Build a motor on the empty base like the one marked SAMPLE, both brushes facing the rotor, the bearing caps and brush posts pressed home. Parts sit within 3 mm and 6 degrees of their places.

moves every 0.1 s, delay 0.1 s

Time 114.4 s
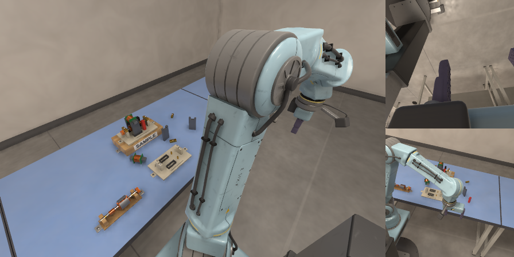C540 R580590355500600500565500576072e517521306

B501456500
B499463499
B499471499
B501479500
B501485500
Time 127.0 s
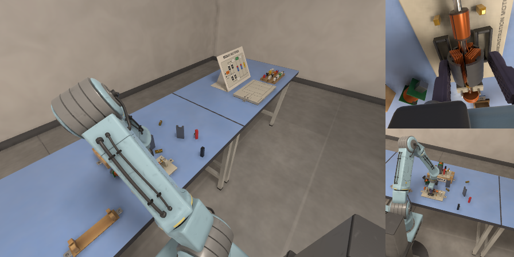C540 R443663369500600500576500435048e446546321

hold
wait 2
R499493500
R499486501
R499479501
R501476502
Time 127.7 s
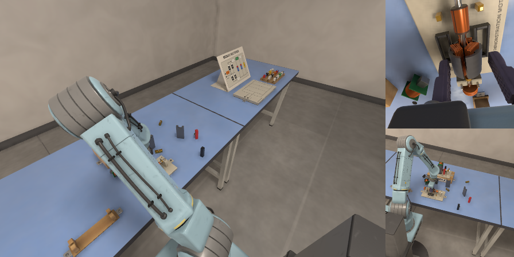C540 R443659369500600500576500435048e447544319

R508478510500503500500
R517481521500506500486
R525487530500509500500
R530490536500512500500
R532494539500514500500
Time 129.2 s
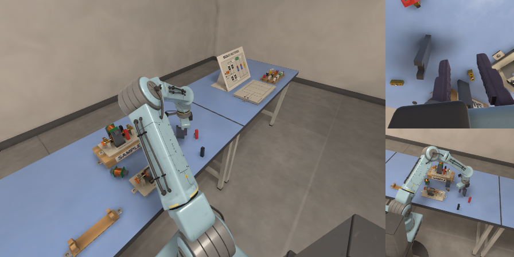C540 R487647424500600500516500401034e462559353

R525507530501509500500
R519509523501507500500
R512510515500504500500
R506507509500502500500
R502502503
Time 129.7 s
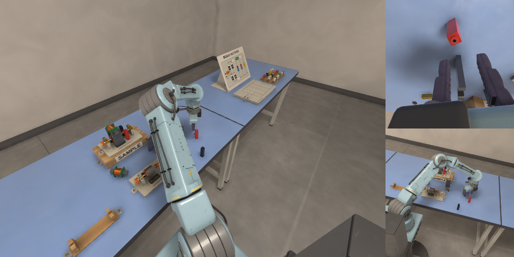C540 R497652437500600499503499400034e470570366

hold
hold
R500500498500490500500
R501501497500479500500
R502502497500471500500
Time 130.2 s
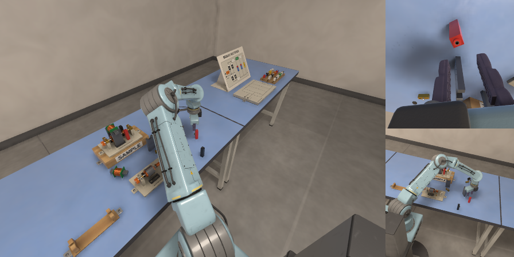C540 R497652436500600499513500401034e471571366

R501503497500465500500
R501502497500462500500
R501502497500461500500
R501502497500462500500e510493498
R501502497500462500500
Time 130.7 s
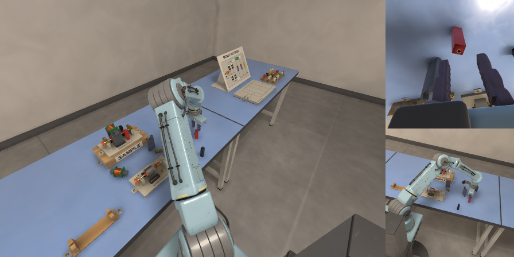C540 R498653435500600500573500432034e478565365

R501502497500462499500
R502502497500462499500
R501503497500462500500
R501503498500464500500
R501502498500468500500
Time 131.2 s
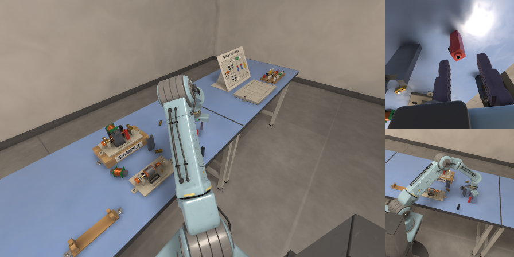C540 R499655433500600500600500499034e485562365

R500504498500476500500
R501511498500487500500
R500517499
R502514501
R504507501500500500466
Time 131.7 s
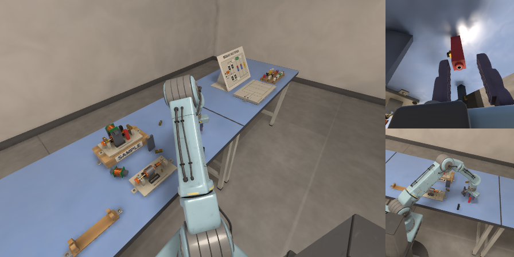C540 R499660433500600500596500528034e489562366

hold
hold
hold
hold
hold
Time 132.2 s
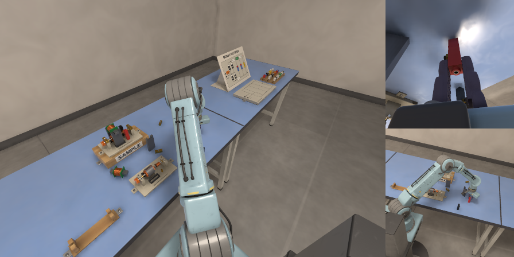C540 R500661433500600500596500528015e490563367

hold
hold
R500494500
R500487500
R499479500500502500500
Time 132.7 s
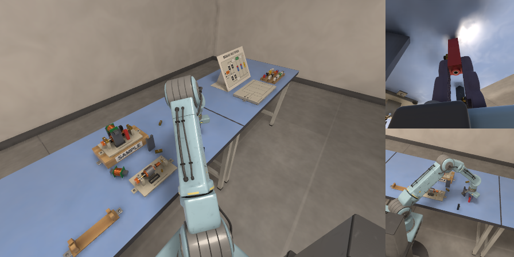C540 R500659433500600500596500528015e490562366

R498473498500505500500
R496465494500507500500
R493458489500509500500
R488457483499511500500
R485459478499513500500
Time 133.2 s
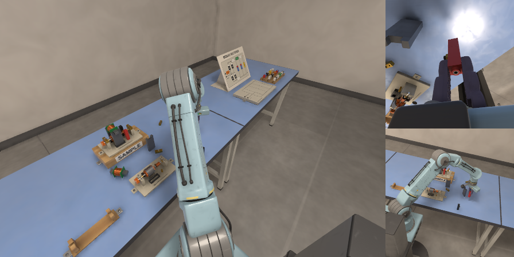C540 R497641429500600500599500516015e488553359

R481464472500514500500
R478468468500514500500
R475476465499515500500
R473482462499515500500
R471487459499515500500
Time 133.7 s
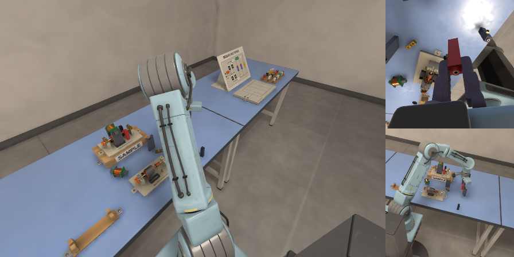C540 R486623412500600500599500488015e482539340

R472493459499516500500
R471500459500516500500
R471505458500515500500
R472512460499515500500e489492473
R473518462499514500500e487496479
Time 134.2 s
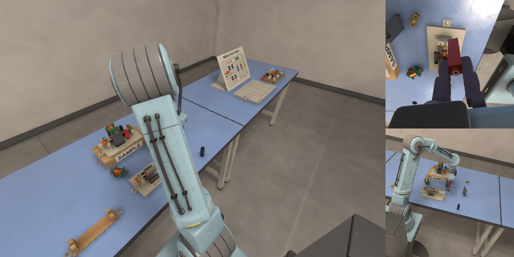C540 R472622392500600500593500462015e477530321

R475526465499513500500
R480531470500512500500
R485535478500511501500
R489535485500509500500
R494530493500506500500
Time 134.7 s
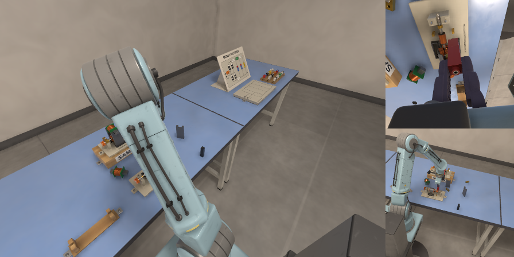C540 R459639373500600499580500439015e469530315

R497526496500504500500
R500521499
R500516500500501500500
R500509500
hold
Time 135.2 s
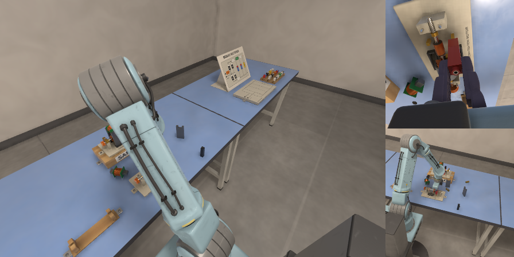C540 R458651372500600499576499435015e463536321

hold
hold
R500503501
R500506501
R500508501
R500507500
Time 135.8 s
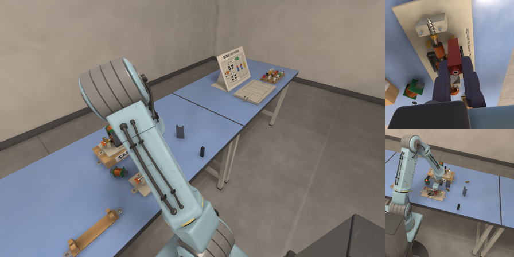C540 R458652372500600499576499435015e462537322

R500509500
R500511500
R500511500
R500510500
R500508500
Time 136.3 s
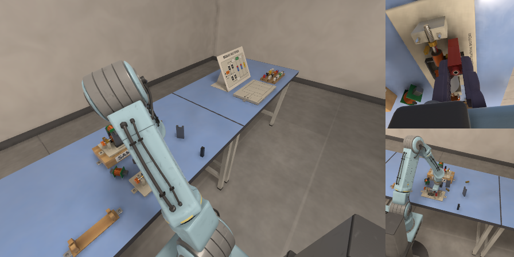C540 R458658372500600499576499435015e460539326

R500508500
R500506500
R500503500
R500500500
R500498500
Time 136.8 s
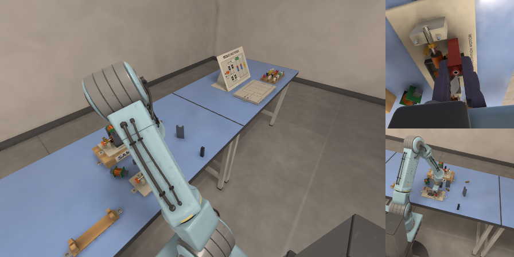C540 R458658372500600499576499435015e460539327

R500497500
hold
hold
R500498501500500500510
R499499501500500500509
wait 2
R500501500
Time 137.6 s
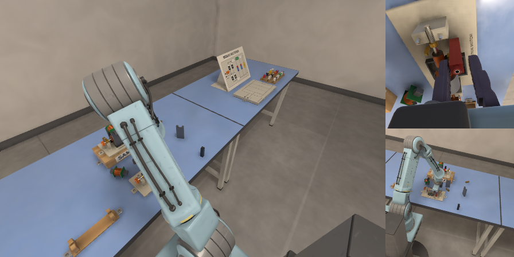C540 R458658372500600500576500435024e460539326

hold
hold
hold
R500495500
R499490501
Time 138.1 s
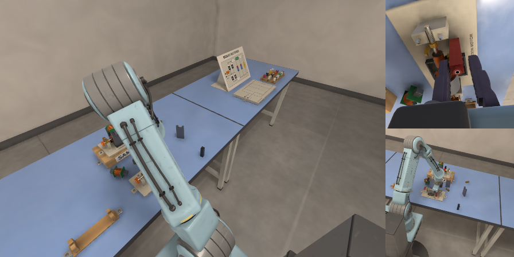C540 R458658372500600499576499435024e460539326

R499485500
R502482501500498500500
R512483505500491500500
R524488509500483500510
R534493513500474500500
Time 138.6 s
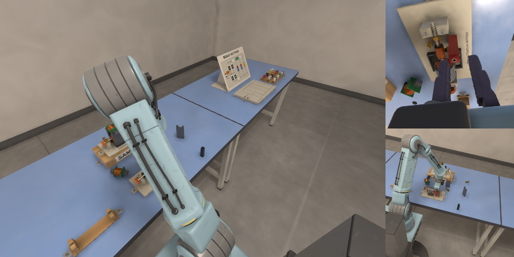C540 R461649374500600500582500443024e464535323

R540496515500466500500
R541498516500463499500
R539499515500462499500
R537500513500463500500
R537501513500463500500
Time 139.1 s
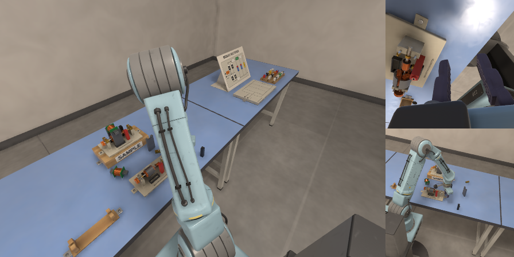C540 R482648382501600500600499505034e480533330

R538501514500462500500
R538502514500463500500
R540504514500464500500
R538506514500468500500
R530507512500476500500
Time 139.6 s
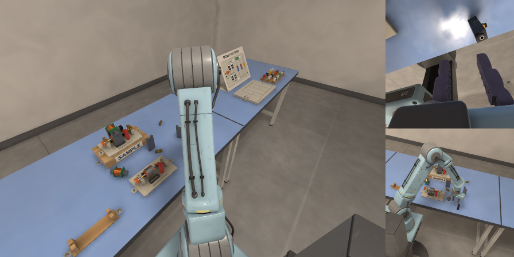C540 R503649390500600500573500568034e498534338

R523509508500483500500
R512506504501492500500
R503502501501498500500
hold
hold
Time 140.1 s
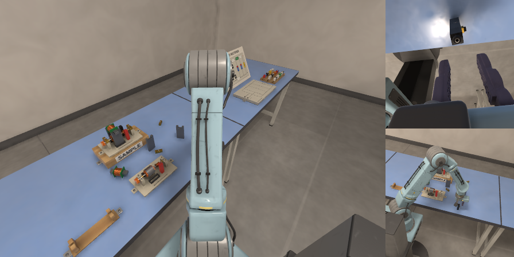C540 R511652393500600500557500582034e506537343

R496502504
R491505508
R489508509
R491510507
R495515504
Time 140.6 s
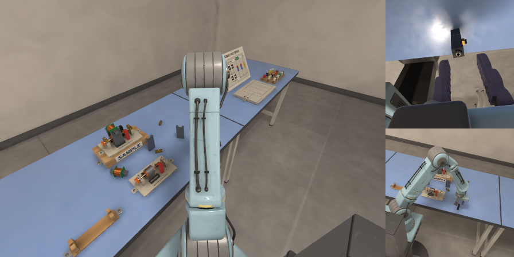C540 R508655396500600500558500582034e504539345

R499517502
R501513502
R502506503
hold
R501501501
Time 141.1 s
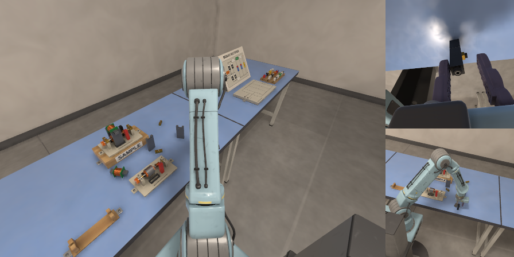C540 R507661398500600500558500582034e504543350

R500501500500500500466
hold
hold
hold
hold
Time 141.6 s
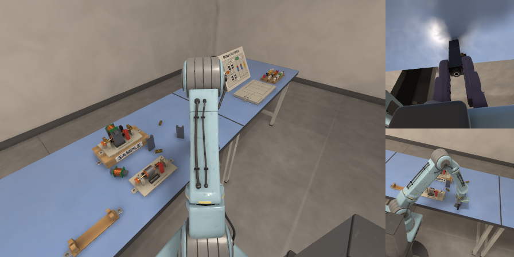C540 R508661398500600500558500582016e504543351

hold
hold
hold
R500494500
R500487500500501500500
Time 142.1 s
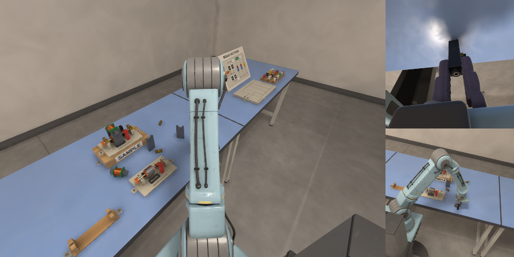C540 R508661398500600500558500582015e504543351

R499479500500504500500
R498472499500508500500
R495462498500513500500
R491455497499518500500
R485451496499522500500
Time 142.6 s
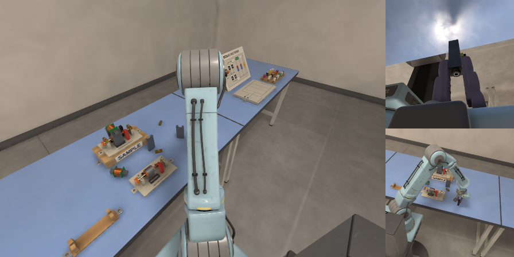C540 R506645397500600501570500572015e502536342

R478450494500524500500
R470455491500526500500
R463461490500528500500
R455469488499530500500
R451478486499530500500
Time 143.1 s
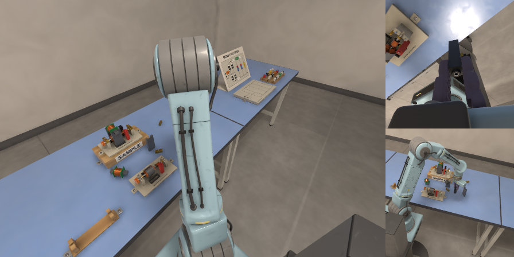C540 R491620393500600501595499530015e494527324

R447490485500530500500
R447502485500530501500
R450514486500529501500
R453524486499528500500
R460535489500526500500
